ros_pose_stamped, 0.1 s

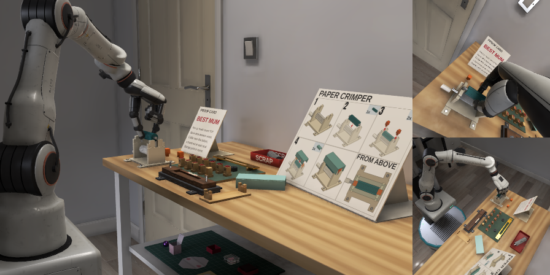R 545 433 104, 0 -2 -100, 100 3 0, 11, tips 23 43 177, 23 86 178, 9 64 89, -14 61 80, -31 60 72. Camera -122 -1044 365, 51 84 -17, 85 -52 -1
pose: {position: {x: 0.5448, y: 0.4329, z: 0.1039}, orientation: {x: 0.696, y: 0.718, z: -0.008, w: 0.008}}
gripper: {position: 0.0108}
thumb: {thumb_x: 0.0228, thumb_y: 0.0431, thumb_z: 0.1765}
index: {index_x: 0.0229, index_y: 0.0864, index_z: 0.1782}
middle: {middle_x: 0.0093, middle_y: 0.0639, middle_z: 0.0890}
ring: {ring_x: -0.0142, ring_y: 0.0606, ring_z: 0.0796}
little: {little_x: -0.0314, little_y: 0.0597, little_z: 0.0723}

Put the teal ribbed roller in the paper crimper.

pose: {position: {x: 0.5445, y: 0.4332, z: 0.0932}, orientation: {x: 0.696, y: 0.718, z: -0.008, w: 0.008}}
gripper: {position: 0.0000}
thumb: {thumb_x: 0.0247, thumb_y: 0.0590, thumb_z: 0.1725}
index: {index_x: 0.0248, index_y: 0.0715, index_z: 0.1736}
middle: {middle_x: 0.0093, middle_y: 0.0640, middle_z: 0.0889}
ring: {ring_x: -0.0148, ring_y: 0.0603, ring_z: 0.0803}
little: {little_x: -0.0309, little_y: 0.0597, little_z: 0.0722}
